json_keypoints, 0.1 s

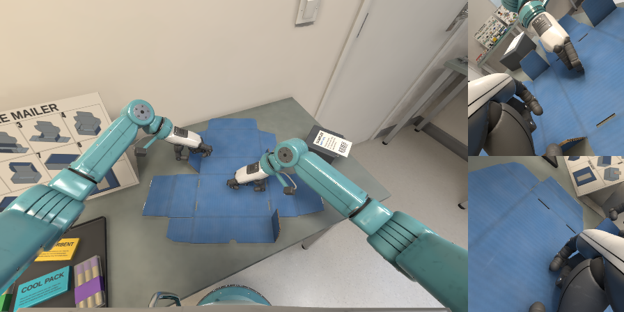R 452 -41 -1, 1 0 -100, 9 100 0, 30, tips 16 16 107, 16 78 107, 6 44 74. L 533 128 65, 1 -9 -100, -11 99 -9, 28, tips 16 -18 106, 16 -78 108, 6 -44 74. Base. Head 0 52. Camera 137 0 582, 62 0 -79, 0 -100 0
{"right": {"points": [450.0, -40.9, 119.2, 449.3, -65.7, -0.9, 453.9, -15.9, -0.8], "thumb": [15.5, 15.8, 106.8], "index": [15.9, 77.9, 107.3], "middle": [6.0, 43.6, 74.4]}, "left": {"points": [530.7, 138.3, 184.4, 529.9, 151.4, 62.8, 535.1, 104.0, 67.0], "thumb": [16.3, -17.9, 106.1], "index": [16.0, -78.0, 107.5], "middle": [6.0, -43.6, 74.0]}, "base": [0.0, 0.0, 0.000], "head": [0.000, 0.908]}

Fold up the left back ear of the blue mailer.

{"right": {"points": [451.0, -42.8, 103.2, 449.2, -68.2, -17.0, 453.6, -16.1, -16.7], "thumb": [11.7, 15.6, 107.9], "index": [15.0, 80.5, 108.6], "middle": [6.0, 43.6, 74.1]}, "left": {"points": [533.4, 112.8, 186.1, 531.9, 125.1, 64.4, 537.0, 78.2, 68.8], "thumb": [16.1, -18.0, 105.6], "index": [16.0, -78.1, 107.4], "middle": [6.1, -43.6, 74.2]}, "base": [-0.1, -0.1, 0.000]}
